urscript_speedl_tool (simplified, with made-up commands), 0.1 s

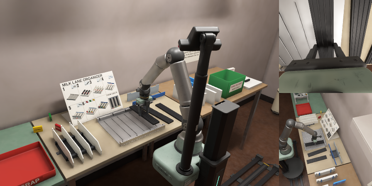R 69 854 1394, 2 100 -2, 81 0 59, 55. Base. Camera 917, 2 45 89, 100 -5 0

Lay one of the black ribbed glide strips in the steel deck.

speedl(in_tool([0.000, -0.005, 0.004, 0.00, 0.00, 0.00]), a=5)
rq_move(150)
set_base([0.000, 0.000, 0.00])
